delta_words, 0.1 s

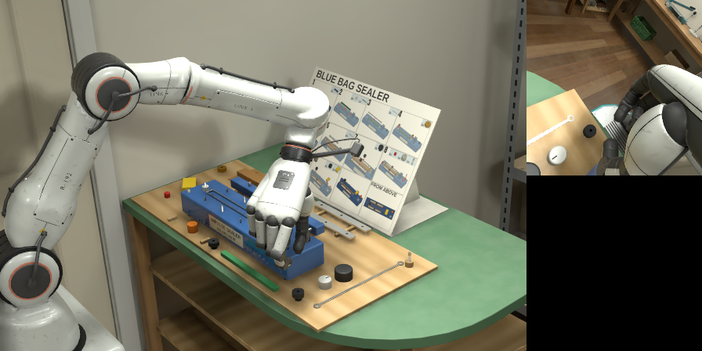R 8 871 1390, -2 100 -1, -44 -1 -90, 17, tips 24 40 155, 25 93 156, 9 62 105, -14 57 94, -30 55 84. Base. Camera 960, -2 44 90, 100 5 0

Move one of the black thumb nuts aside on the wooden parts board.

R right 6 down 33 near 20 ccw 3 open 1t500500500i500500500m500500500r500500501l500500500 B500500500
